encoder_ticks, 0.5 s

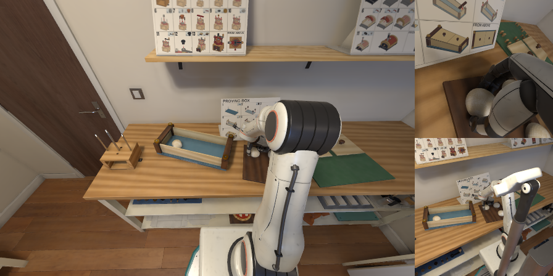R joints 6 22 116 -72 39 94, 623 -152 912, 1 -1 -100, 52 -85 2, 57, tips 21 27 177, 34 106 178, 9 105 178, -14 57 92, -30 56 83. Torso joints 544. Base. Head 0 44. Camera 24 156 1615, 72 0 -70, 0 -100 0
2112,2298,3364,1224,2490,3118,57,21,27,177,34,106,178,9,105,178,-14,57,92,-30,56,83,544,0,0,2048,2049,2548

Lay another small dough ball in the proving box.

2112,2297,3364,1224,2490,3118,31,22,37,176,33,99,178,9,97,177,-14,58,84,-30,58,76,544,0,0,2048,2049,2548
